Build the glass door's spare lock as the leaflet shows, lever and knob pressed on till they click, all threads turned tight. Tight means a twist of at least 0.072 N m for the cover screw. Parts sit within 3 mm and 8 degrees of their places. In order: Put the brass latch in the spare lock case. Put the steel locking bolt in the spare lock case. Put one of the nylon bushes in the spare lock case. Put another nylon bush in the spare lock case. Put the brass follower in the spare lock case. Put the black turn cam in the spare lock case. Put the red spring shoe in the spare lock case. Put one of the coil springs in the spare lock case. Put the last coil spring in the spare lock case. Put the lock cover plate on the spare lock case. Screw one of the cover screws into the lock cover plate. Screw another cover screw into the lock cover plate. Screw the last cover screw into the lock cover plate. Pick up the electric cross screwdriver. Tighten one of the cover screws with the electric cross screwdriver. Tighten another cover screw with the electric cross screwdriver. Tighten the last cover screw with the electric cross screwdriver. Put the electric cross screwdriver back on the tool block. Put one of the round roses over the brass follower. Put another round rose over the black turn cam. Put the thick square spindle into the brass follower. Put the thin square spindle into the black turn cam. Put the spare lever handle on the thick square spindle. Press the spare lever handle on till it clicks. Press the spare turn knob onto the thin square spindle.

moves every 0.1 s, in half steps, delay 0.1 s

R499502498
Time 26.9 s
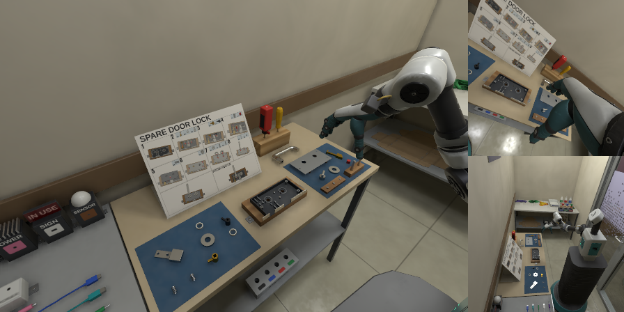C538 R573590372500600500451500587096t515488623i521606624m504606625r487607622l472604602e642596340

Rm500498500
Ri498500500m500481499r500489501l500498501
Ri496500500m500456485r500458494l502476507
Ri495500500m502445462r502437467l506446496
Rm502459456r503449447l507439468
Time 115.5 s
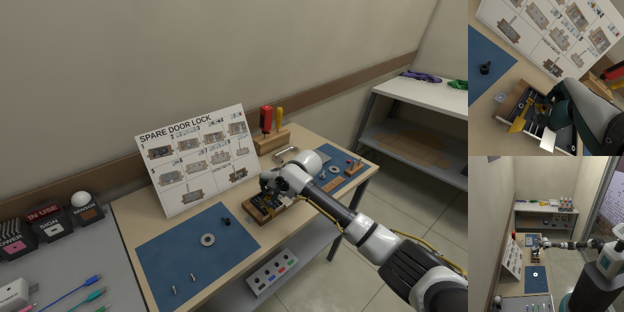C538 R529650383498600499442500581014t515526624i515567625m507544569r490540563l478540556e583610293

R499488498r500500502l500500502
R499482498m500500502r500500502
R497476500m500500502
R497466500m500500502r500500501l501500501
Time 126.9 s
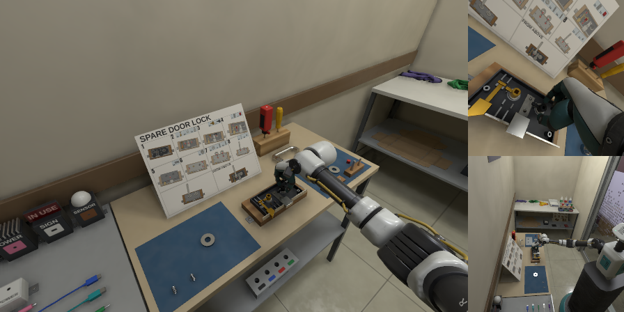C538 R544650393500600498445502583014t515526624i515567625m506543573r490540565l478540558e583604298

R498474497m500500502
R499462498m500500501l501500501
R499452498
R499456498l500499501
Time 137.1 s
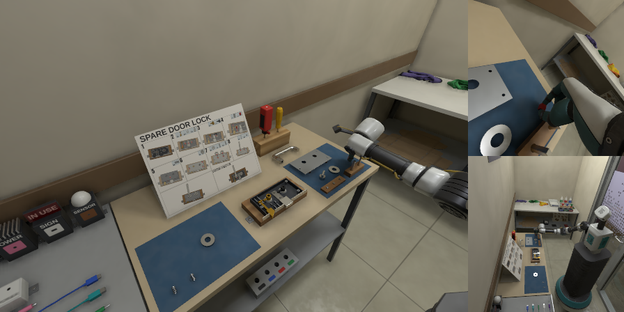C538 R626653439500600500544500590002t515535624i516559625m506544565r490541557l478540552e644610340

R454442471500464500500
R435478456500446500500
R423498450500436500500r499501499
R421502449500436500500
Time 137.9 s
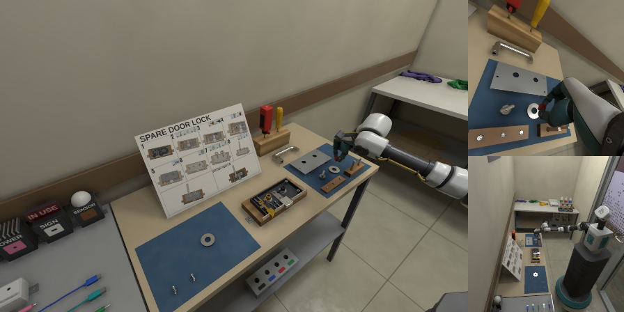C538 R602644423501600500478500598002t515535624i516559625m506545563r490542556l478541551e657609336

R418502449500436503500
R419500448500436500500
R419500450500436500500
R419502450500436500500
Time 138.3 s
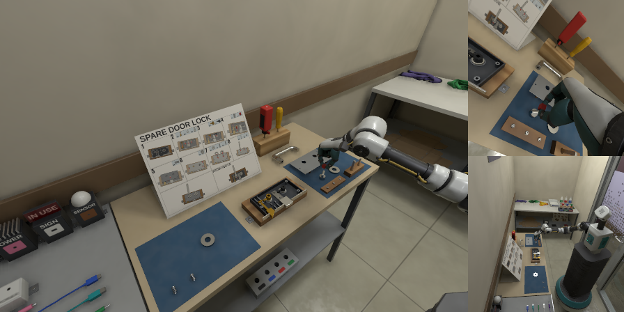C538 R586644413501600500437500578002t515535624i516559625m506545563r490542556l478541551e654612335

R421502449498436501500
R421500449498436501500
R421500449500436500500
R421502449500436500500
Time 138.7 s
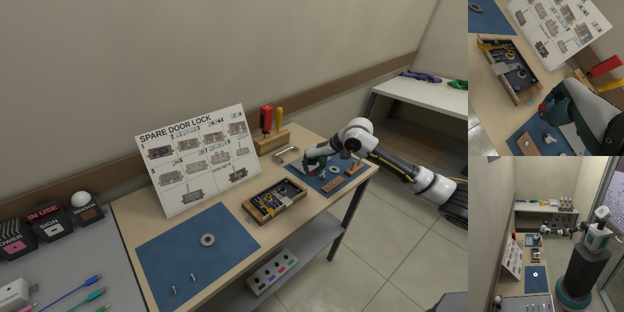C538 R570644402500600500409500542002t515535624i516559625m506545563r490542556l478541551e642616335

R419502448500434500500
R419500448500434500500
R419500448500434500500
R419500448500434500500
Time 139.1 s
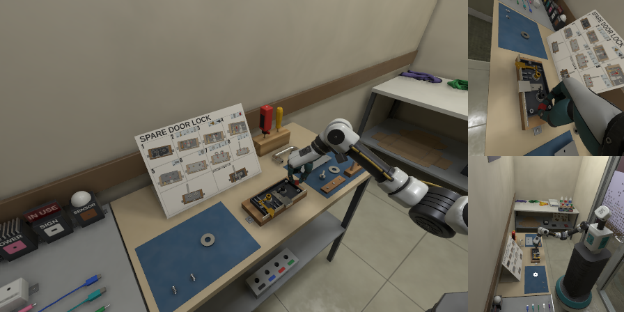C538 R554644392501600500400501498002t515535624i516559625m506545563r490542556l478541551e624618335

R421500449500436500500
R425502451500440500500
R442510461500454500500
R464518474500470500500
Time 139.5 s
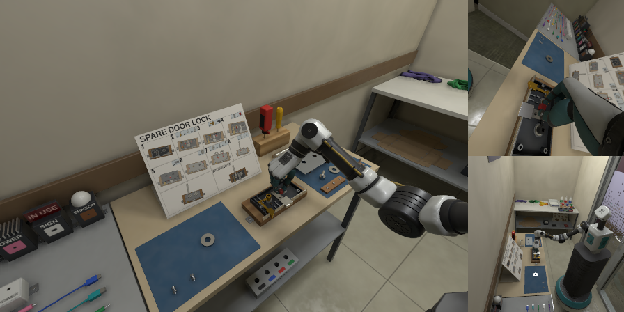C538 R538644381500600500411500455002t515535624i516559625m506545563r490542556l478541551e602614333

R483524487500486500500
R496524495
R502516499501500502500
hold
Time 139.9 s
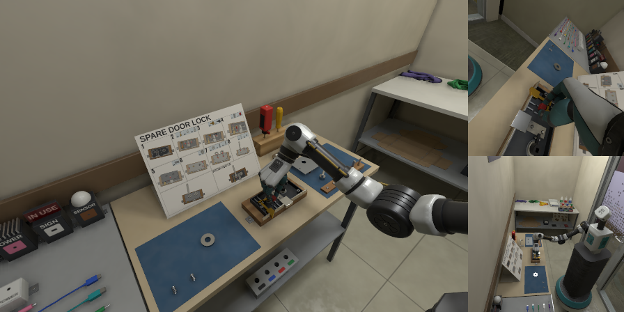C538 R533648378501600500418500443002t515535624i516559625m506545563r490542556l478541551e596612332

R499502498
hold
hold
hold
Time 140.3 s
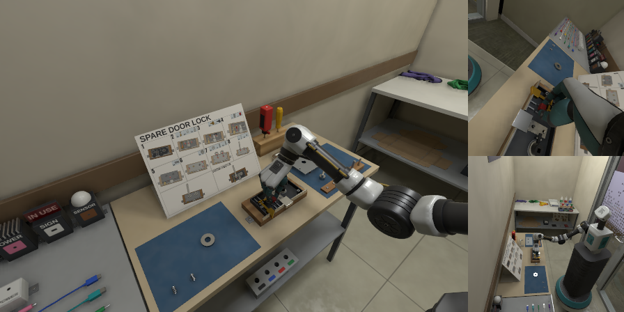C538 R533649378500600500418500443002t515535624i516559625m506545563r490542556l478541551e596613331

hold
R500502497
R500506497500498497500
R500508497
R499508498500498497500
R499508498
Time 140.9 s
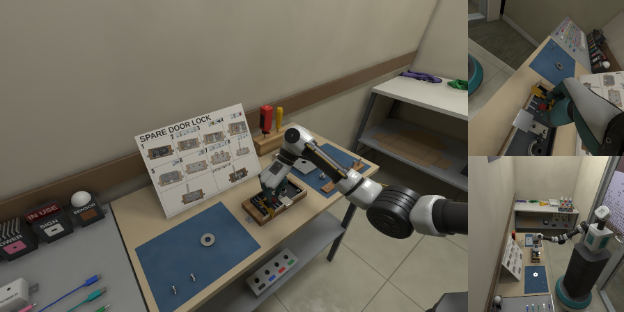C538 R533650378501600500419501442002t515535624i516559625m506545563r490542556l478541551e595612331

R499508498499500498500
R500508497
R500506497
R500506497
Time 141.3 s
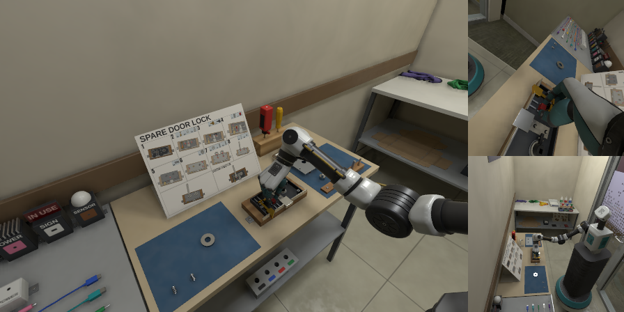C538 R533652378502600500419502442002t515535624i516559625m506545563r490542556l478541551e595612331

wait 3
Rt501504499i501496499
Rt500499500i500499500
Rt500498500i500502500
Rt500497500i499504500
hold
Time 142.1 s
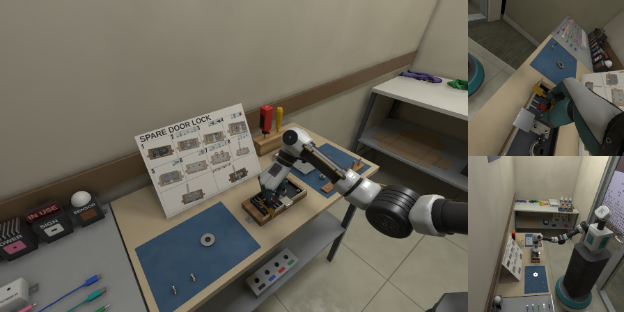C538 R533652378502600500419502442005t515533625i516560626m506545563r490542556l478541551e595612331

hold
Rt500499500m500498503r500500503l500500502
Rt500499500m500498505r500499504l500499503
Rm500499508r500498507l501498506
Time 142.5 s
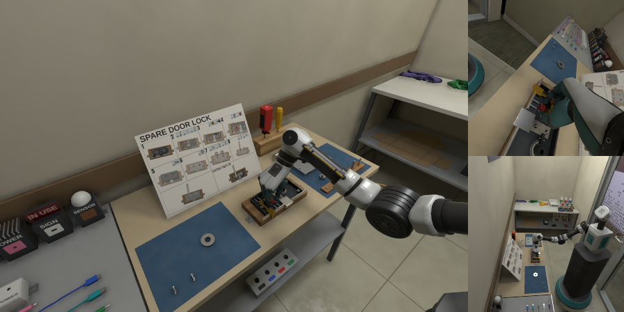C538 R533652378502600500419502442008t515531625i515564626m507544564r490542556l478541551e595612331

Ri500499500
R500496497t500498500i500501500m500500504r500500504l500500503
R500490497m500500502r500500502l500500502
R500482497t500498500m500500502r500500502
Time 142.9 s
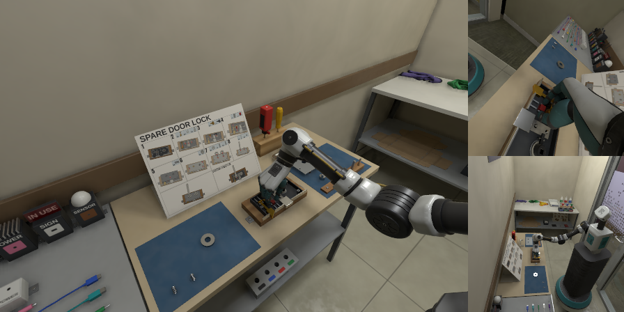C538 R533652378502600500419502442008t515530624i515564626m507543571r490540563l478540557e595612331

R499478498m500500502
R499468498m500501502r500500502l501500501
R500454497
R500450497
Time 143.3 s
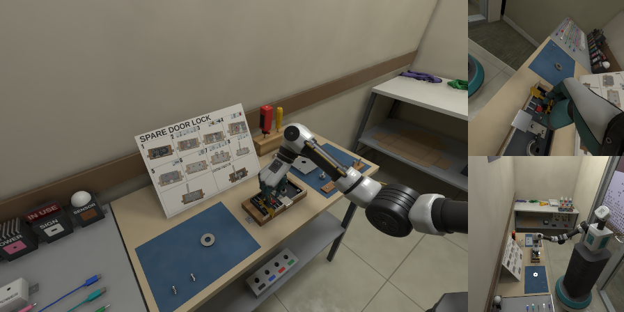C538 R533647378502600500419502442011t515528624i515565626m507543574r490540565l478539559e595611332

R500462497
R499478498
hold
hold
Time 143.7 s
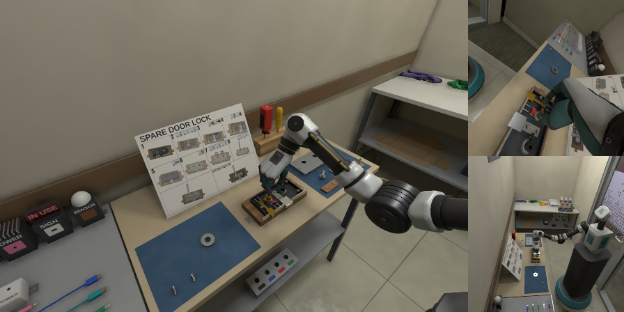C538 R533639378502600500419502442011t515528624i515565626m507544574r490540566l479539559e594610333

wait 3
Rt500499500i500502500
Rt500490502i499512502
Rt500476502i499526501
Rt500466499i500534498
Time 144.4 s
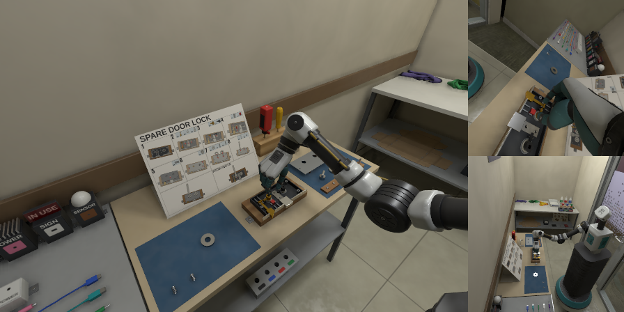C538 R533639378502600500419502442015t515526625i515569626m507544574r490540566l479539559e594609333

Rt500469497i501528496
hold
hold
hold
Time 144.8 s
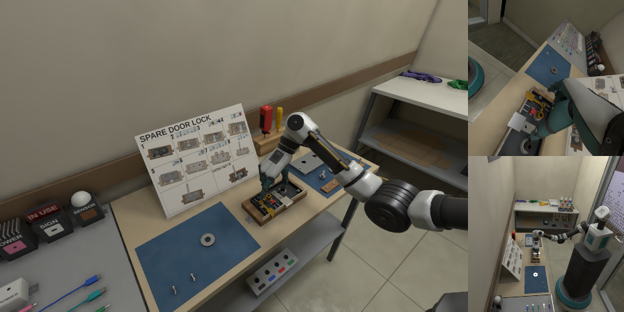C538 R533639378502600500419502442070t515489623i515605624m507544574r490540566l479539559e594609333

hold
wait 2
B500501500
B502506500
R500500497 B504515500
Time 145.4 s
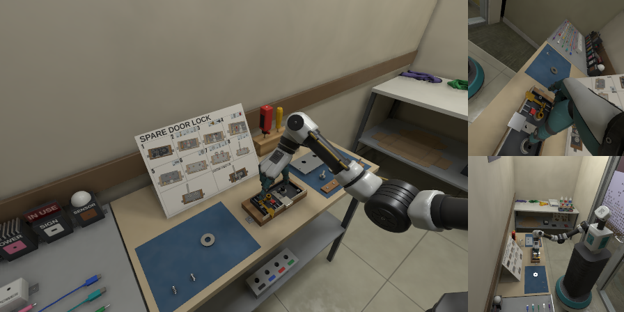C538 R533639378502600500419502442072t515488623i515606624m507544574r490540566l479539559e594609333

B507525500
B509535500
B512543500
B514551500
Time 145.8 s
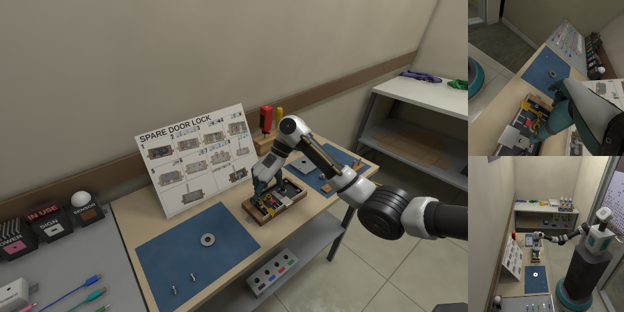C538 R525639372502600500419501442072t515488623i515606624m507544574r490540566l479539559e586610327

B516557500
B517562500
B517565500
B517565500
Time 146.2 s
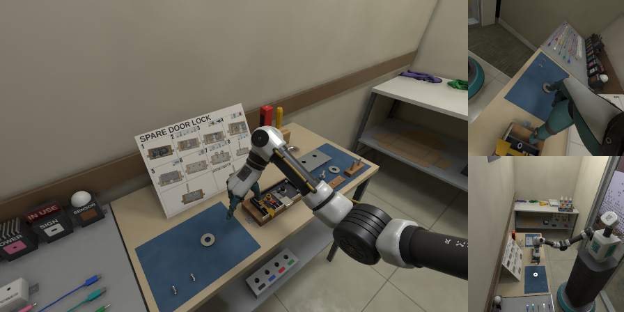C538 R501639356502600500419502442072t515488623i515606624m507544574r490540566l479539559e560610309

B518566500
B518565499
B516560500
B515555500
